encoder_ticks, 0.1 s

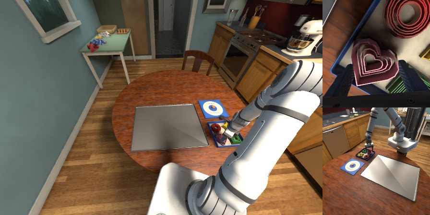R joints 18 37 122 0 21 98, 479 -135 799, 0 0 -100, 90 -43 0, 71. Torso joints 488. Base. Camera -2 176 1517, 62 22 -75, 33 -94 0
2250,2469,3436,2042,2284,3167,71,488,0,0,2048

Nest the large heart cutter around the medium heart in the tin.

2250,2475,3435,2044,2280,3166,68,488,0,0,2048
